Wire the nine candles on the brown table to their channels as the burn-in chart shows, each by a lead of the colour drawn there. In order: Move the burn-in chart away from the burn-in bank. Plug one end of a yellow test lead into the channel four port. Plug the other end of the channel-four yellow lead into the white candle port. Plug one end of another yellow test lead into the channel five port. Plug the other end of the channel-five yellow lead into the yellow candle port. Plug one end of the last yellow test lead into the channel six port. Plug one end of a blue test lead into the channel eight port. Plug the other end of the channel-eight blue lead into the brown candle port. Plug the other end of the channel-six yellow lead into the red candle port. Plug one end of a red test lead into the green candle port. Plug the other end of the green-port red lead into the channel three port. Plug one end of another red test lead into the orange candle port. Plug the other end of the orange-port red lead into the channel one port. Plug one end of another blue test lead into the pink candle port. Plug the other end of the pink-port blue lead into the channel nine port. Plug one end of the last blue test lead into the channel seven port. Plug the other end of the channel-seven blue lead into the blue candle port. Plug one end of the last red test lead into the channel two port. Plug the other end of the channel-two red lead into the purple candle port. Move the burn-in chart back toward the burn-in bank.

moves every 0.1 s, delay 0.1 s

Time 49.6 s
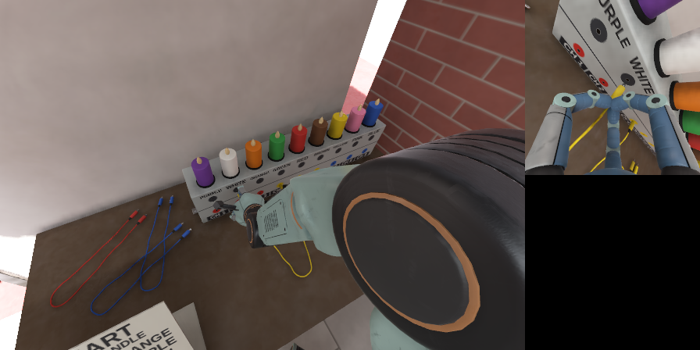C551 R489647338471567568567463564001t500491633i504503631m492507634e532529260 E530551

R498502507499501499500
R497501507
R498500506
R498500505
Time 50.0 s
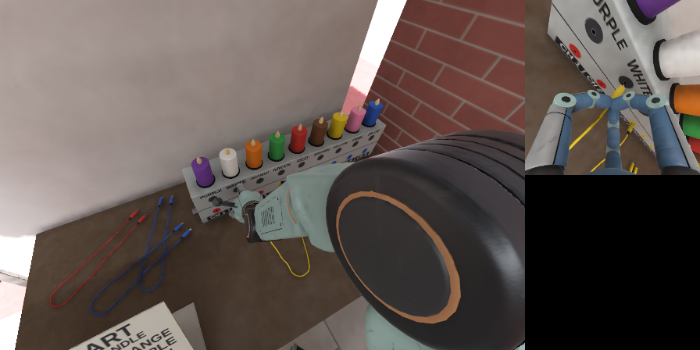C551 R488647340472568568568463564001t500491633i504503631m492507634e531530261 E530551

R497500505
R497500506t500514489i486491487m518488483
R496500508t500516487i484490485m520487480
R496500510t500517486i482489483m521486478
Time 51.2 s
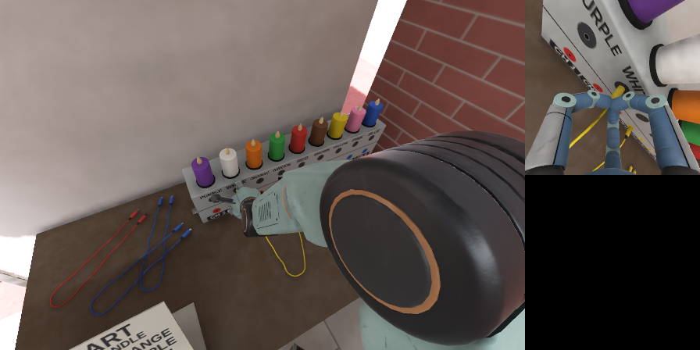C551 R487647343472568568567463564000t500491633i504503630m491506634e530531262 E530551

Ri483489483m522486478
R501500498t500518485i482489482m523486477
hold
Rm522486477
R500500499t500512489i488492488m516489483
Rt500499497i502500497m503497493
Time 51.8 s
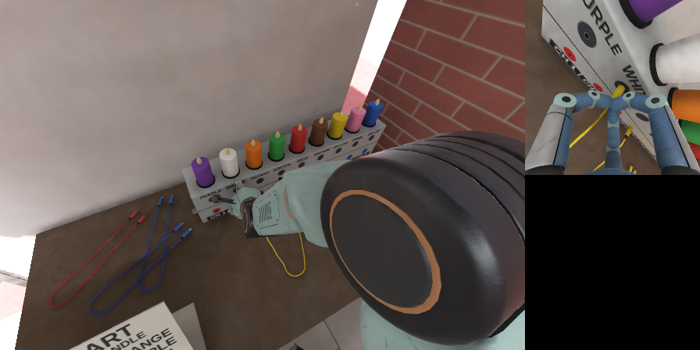C551 R487647343472568568568463564000t500491634i504503631m492506634e531531262 E530551

R502499497t500490499i512506502m492503498
R504498493t500489499i514508502m490504499
R505494488t500491501i510506503
R506491486t500497500m496502501
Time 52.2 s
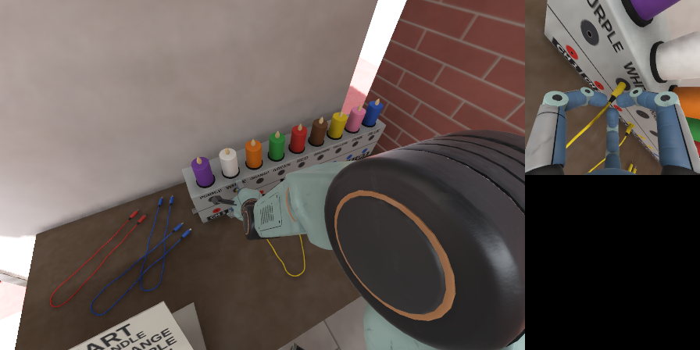C551 R487647341472568568568463564015t500483632i513507631m487508631e531530262 E530551

R510486487500501500500
R517484488
R530483492501503500500
R544485498502504500500
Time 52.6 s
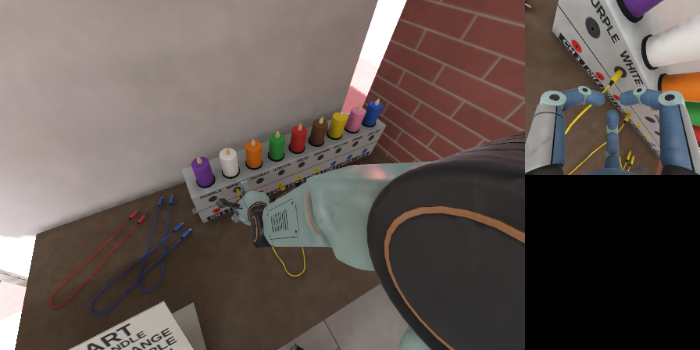C551 R494640335473568569568463563023t500480632i517510632m483510632e535524256 E530551

R554490504502503501500
R560495508502502501500
R561499511501502501500
R561503512500501501500
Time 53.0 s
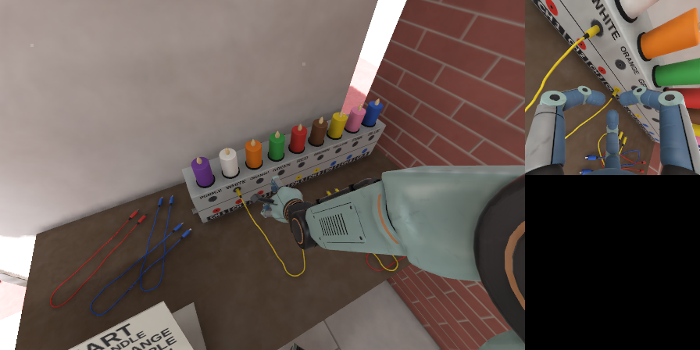C551 R514636336475565572571462559023t500480632i517510632m483510632e546520252 E530551

R561506513500499502500
R559508513499498501500
R559510514498497500500
R558512515497496500500
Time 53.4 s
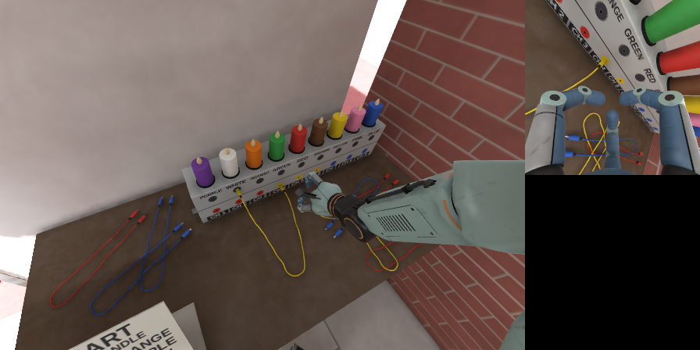C551 R540639342473565571572464560023t500480632i517510632m483510632e559522254 E530551

R559516515496494499500
R558518515495493497500
R556521515494492495500
R553524516493491493500
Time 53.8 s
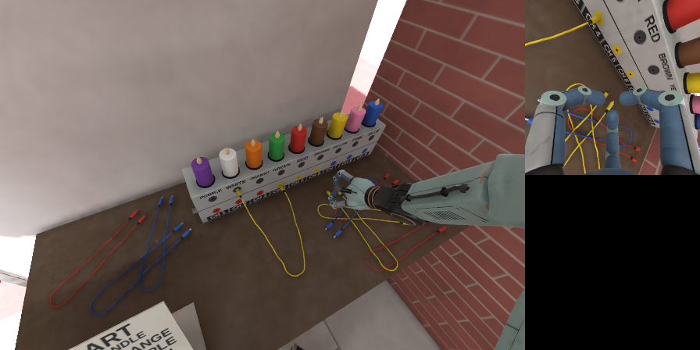C551 R569646349467570564565467569023t500480632i517510632m483510632e572530260 E530551

R545526515493492493500
R535527513493494493500
R522525510495496495500
R510519507498498498500
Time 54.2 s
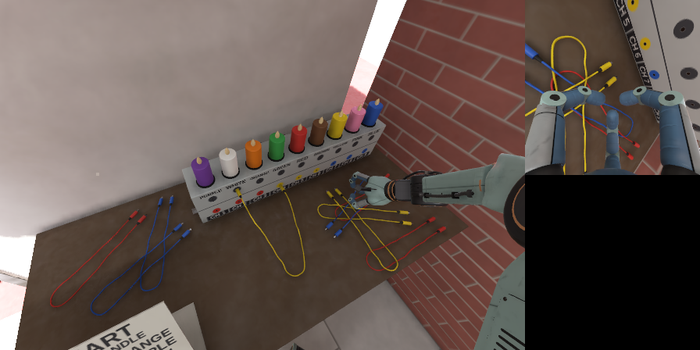C551 R587658355468579552553470579023t500480632i517510632m483510632e582542268 E530551

R503511504
R500504501500500499500
R499500500
hold
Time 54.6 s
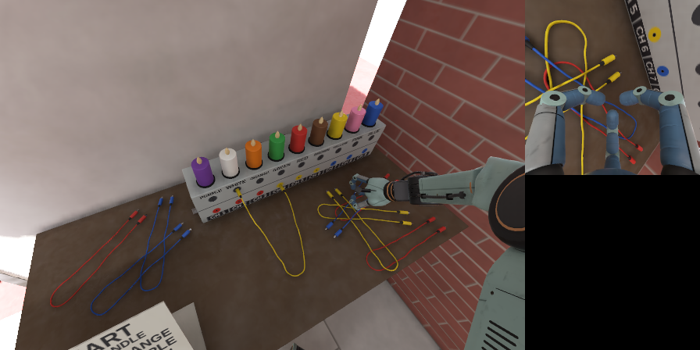C551 R588662356468580551552470580023t500480632i517510632m483510632e584547271 E530551

hold
hold
R496508504500501500500
R492516509500502500500
R489522513500502500500
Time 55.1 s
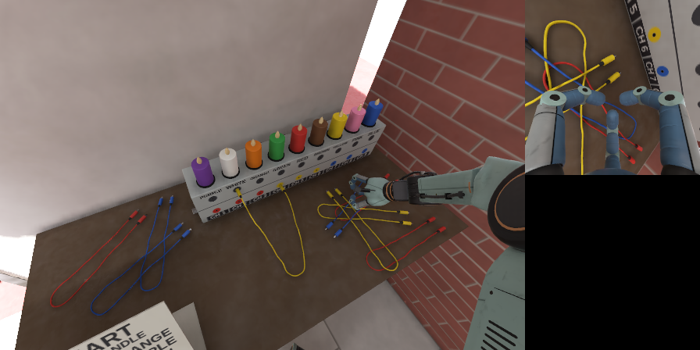C551 R588663357468580551553470580023t500480632i517510632m483510632e584548272 E530551

R488524514500503500500
R490521513500503500500
R493517510500502500500
R495512507
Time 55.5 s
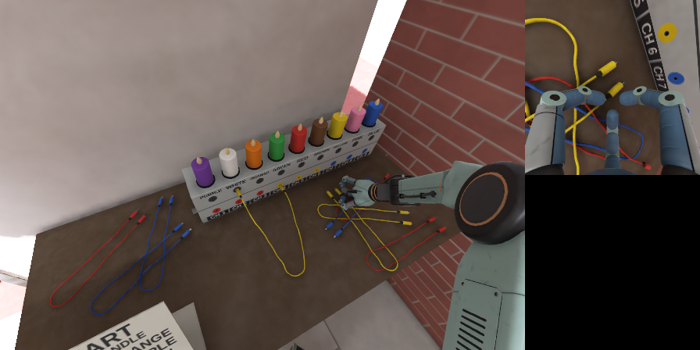C551 R583673362470580552555470578023t500480632i517510632m483510632e582556278 E530551

R496509505
Rt500500501
R499503502
hold
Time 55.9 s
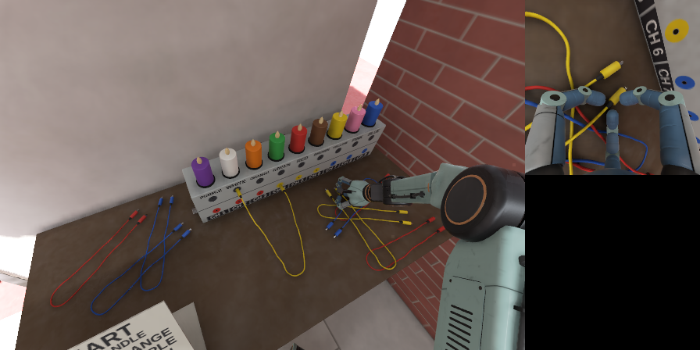C551 R581676365470580552556471577023t500481632i517510632m483510632e581559280 E530551

hold
R500502501
Rt500505500i496498500m504498500
R500503501
